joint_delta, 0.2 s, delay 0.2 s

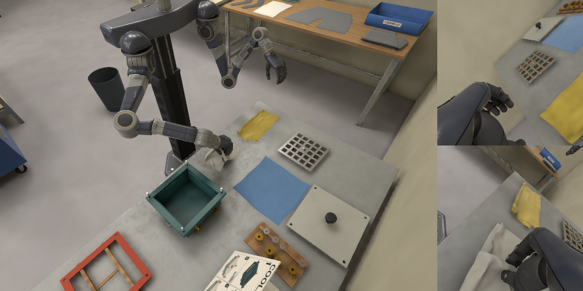R joints 48 68 -102 79 106 -57 -70, 467 -135 32, 0 0 -100, -1 100 0, 0, tips 13 36 124, 18 51 125, 4 51 125, -12 47 122, -27 49 109. L joints 22 25 13 120 26 -108 -29, 441 316 201, 14 -3 -99, -98 17 -14, 55, tips 15 -12 124, 21 -82 126, 4 -82 126, -13 -83 122, -27 -84 109. Torso joints 647. Base. Camera 976 -631 916, -47 44 -76, 73 68 -5

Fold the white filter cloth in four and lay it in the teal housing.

R507549521540524478538500t504524490i502486494m500495497r500500500l500501500 L500499500500500502500501t500500500i500500500m500500500r500500500l500500500 B500500500
